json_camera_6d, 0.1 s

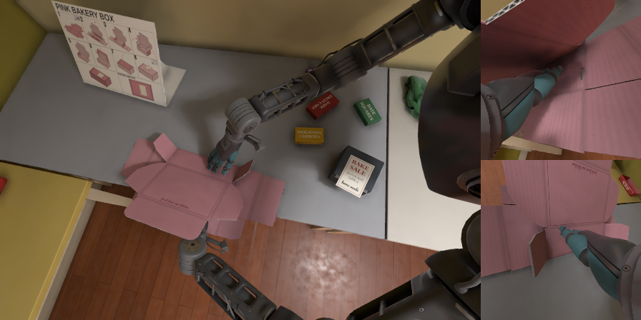R -7 -13 765, 35 17 92, -84 50 23, 29, tips 55 104 74, 25 140 101, 5 155 100, -18 145 98. L -117 180 786, 5 19 98, 16 97 -19, 30, tips 55 -104 74, 26 -143 96, 5 -153 102, -18 -145 97. Base. Camera 1545, -9 -31 -95
{"right": {"position": [-0.007, -0.013, 0.765], "rotation": [0.419, 0.852, -0.314, -0.838, 0.496, 0.227], "gripper": 0.029, "thumb": [0.055, 0.104, 0.074], "index": [0.025, 0.140, 0.101], "middle": [0.005, 0.155, 0.100], "ring": [-0.018, 0.145, 0.098]}, "left": {"position": [-0.117, 0.180, 0.786], "rotation": [0.986, -0.165, -0.018, 0.159, 0.969, -0.191], "gripper": 0.030, "thumb": [0.055, -0.104, 0.074], "index": [0.026, -0.143, 0.096], "middle": [0.005, -0.153, 0.102], "ring": [-0.018, -0.145, 0.097]}, "base": [0.000, 0.000, 0.000]}

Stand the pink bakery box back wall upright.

{"right": {"position": [0.006, -0.011, 0.780], "rotation": [0.436, 0.843, -0.314, -0.788, 0.526, 0.321], "gripper": 0.013, "thumb": [0.055, 0.104, 0.075], "index": [0.030, 0.130, 0.110], "middle": [0.007, 0.139, 0.116], "ring": [-0.017, 0.145, 0.098]}, "left": {"position": [-0.110, 0.183, 0.792], "rotation": [0.986, -0.165, -0.031, 0.153, 0.960, -0.234], "gripper": 0.015, "thumb": [0.055, -0.104, 0.074], "index": [0.026, -0.143, 0.096], "middle": [0.005, -0.141, 0.114], "ring": [-0.018, -0.145, 0.097]}, "base": [0.000, 0.000, 0.000]}
